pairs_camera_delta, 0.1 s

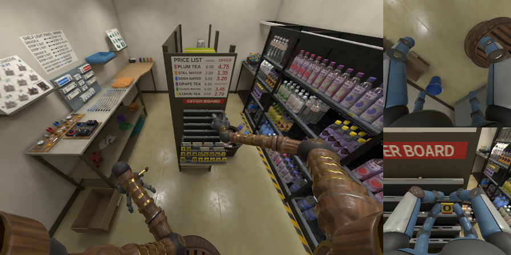R 218 -80 1063, 0 -49 87, 71 62 35, 33, tips 0 -24 175, 21 0 173, 5 29 176, -28 -5 176. L -356 417 835, 0 73 68, 100 0 0, 195, tips 0 110 179, 110 0 179, 0 -110 179, -110 0 179. Base. Head 0 43. Camera 973, 0 -73 -68

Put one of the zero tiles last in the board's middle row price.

R: position x=+0 y=+0 z=+8 rotation rx=+0.3 ry=+0.0 rz=+0.1 grip=-15 thumb thumb_x=+0 thumb_y=-1 thumb_z=+0 index index_x=+0 index_y=+0 index_z=+0 middle middle_x=-5 middle_y=-8 middle_z=-4 ring ring_x=+8 ring_y=+5 ring_z=-3 | L: position x=+0 y=+0 z=+0 rotation rx=+0.1 ry=+0.0 rz=-0.1 | base forward=+0 left=+0 turn_left=+0.0 | head pan=-0.1 tilt=+0.0
